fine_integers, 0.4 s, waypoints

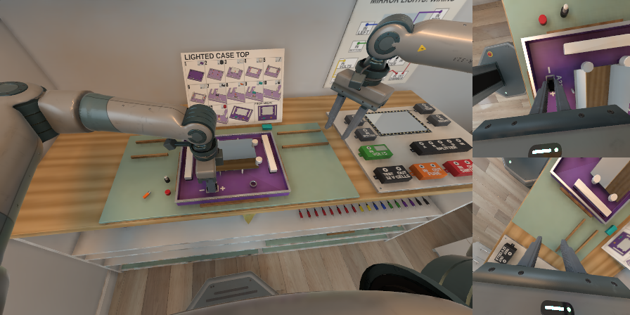R 518 -397 172, 0 0 -100, 89 46 0, 50. L 457 18 41, 0 0 -100, 100 -5 0, 16. Base. Camera 131 -14 574, 63 -10 -77, -15 -99 0
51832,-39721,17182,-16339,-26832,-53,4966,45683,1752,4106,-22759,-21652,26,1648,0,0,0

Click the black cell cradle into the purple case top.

51814,-39663,17235,-16339,-26833,-46,4966,45703,1809,3049,-22757,-21652,28,0,33,25,-4
